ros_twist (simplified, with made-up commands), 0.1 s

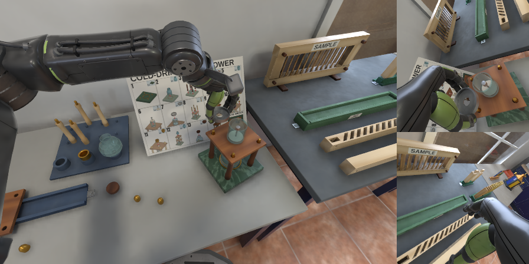R 521 -523 1091, -1 0 -100, 76 -65 0, 96, tips 15 -12 123, 21 106 124, 4 106 125, -13 107 122, -28 104 102. L 460 -50 971, 0 0 -100, -71 71 0, 49, tips 15 -13 124, 24 -77 125, 6 -78 125, -10 -42 59, -21 -40 53. Base. Camera 101 -1 1302, 66 2 -75, 2 -100 0

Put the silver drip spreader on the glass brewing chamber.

right_twist: {linear: {x: 0.000, y: 0.000, z: 0.000}, angular: {x: 0.00, y: 0.00, z: 0.00}}
right_gripper: {position: 0.096}
right_thumb: {thumb_x: 0.000, thumb_y: 0.000, thumb_z: 0.000}
right_index: {index_x: 0.000, index_y: 0.000, index_z: 0.000}
right_middle: {middle_x: 0.000, middle_y: 0.000, middle_z: 0.000}
right_ring: {ring_x: 0.000, ring_y: 0.000, ring_z: 0.000}
right_little: {little_x: 0.000, little_y: 0.000, little_z: 0.000}
left_twist: {linear: {x: -0.010, y: -0.166, z: -0.009}, angular: {x: 0.01, y: 0.03, z: -0.06}}
left_gripper: {position: 0.034}
left_thumb: {thumb_x: 0.005, thumb_y: -0.026, thumb_z: -0.005}
left_index: {index_x: -0.003, index_y: 0.014, index_z: -0.001}
left_middle: {middle_x: -0.006, middle_y: 0.020, middle_z: -0.003}
left_ring: {ring_x: 0.000, ring_y: -0.005, ring_z: -0.011}
left_little: {little_x: 0.000, little_y: 0.000, little_z: 0.000}
cmd_vel: {linear: {x: 0.000, y: 0.000}, angular: {z: 0.00}}
